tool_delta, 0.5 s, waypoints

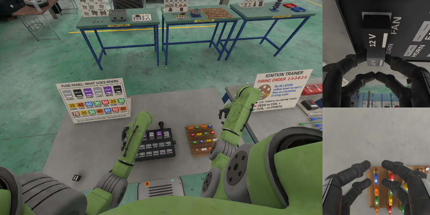R 413 683 364, 0 100 0, 12 0 -99, 18, tips 19 -17 146, 18 17 147, -18 17 146, -18 -17 147. L -227 728 262, -56 82 -7, 12 0 -99, 25, tips 17 19 146, 18 -22 147, -18 -8 143, -18 6 143. Base. Head -7 56. Camera 802, 0 83 56, 100 0 0

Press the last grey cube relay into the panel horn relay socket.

R500500500500500500499t500499500i500500500m500500500r500500500 L445486498505514511517t501509500i500492500m500483503r500520503 B500500500
